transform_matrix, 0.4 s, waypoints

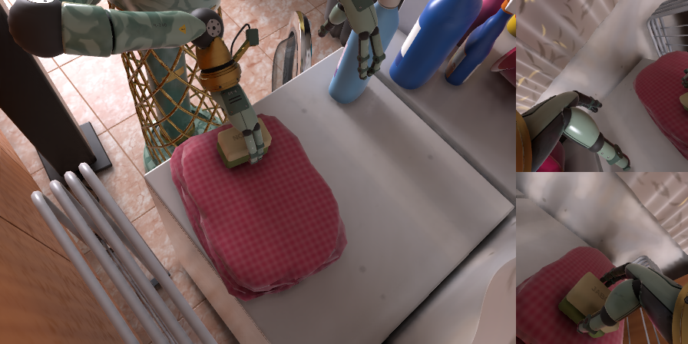R 416 -121 170, 9 6 -99, 97 -23 7, 70, tips 13 -2 105, 18 80 106, 3 80 106. L 442 47 304, 0 0 -100, -100 0 0, 81, tips 13 10 103, 18 -89 104, 3 -89 105. Camera 667 -370 804, -27 32 -91, 63 77 8
right matrix: 0.228 0.970 0.085 0.416 0.970 -0.234 0.061 -0.121 0.079 0.069 -0.994 0.170; gripper: 0.070; thumb: 0.013 -0.002 0.105; index: 0.018 0.080 0.106; middle: 0.003 0.080 0.106
left matrix: -0.001 -1.000 -0.001 0.442 -1.000 0.001 0.001 0.047 -0.001 0.001 -1.000 0.304; gripper: 0.081; thumb: 0.013 0.010 0.103; index: 0.018 -0.089 0.104; middle: 0.003 -0.089 0.105

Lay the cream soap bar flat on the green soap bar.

right matrix: 0.228 0.970 0.086 0.410 0.970 -0.234 0.061 -0.129 0.080 0.069 -0.994 0.230; thumb: 0.013 -0.003 0.105; index: 0.018 0.081 0.106; middle: 0.003 0.081 0.106
left matrix: 0.000 -1.000 -0.001 0.441 -1.000 0.000 0.002 0.047 -0.002 0.001 -1.000 0.303
